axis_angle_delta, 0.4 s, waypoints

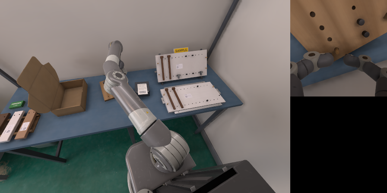R 826 56 51, 6 11 -99, 52 85 12, 17, tips 0 -21 158, 30 122 159, 0 19 160, -30 125 157. Base. Head -23 53. Camera 9 128 746, 56 -24 -79, -39 -92 0

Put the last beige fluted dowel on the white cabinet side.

position: 0.0 0.0 -2.5; rotation: 0.45 -0.88 -0.16 0.2; gripper: 1.7; thumb: 0.0 0.1 0.0; index: 0.0 0.3 -0.3; middle: 0.0 0.0 0.0; ring: 0.0 0.0 0.0
base: 0.0 0.0 0.0
head: 0.1 0.0
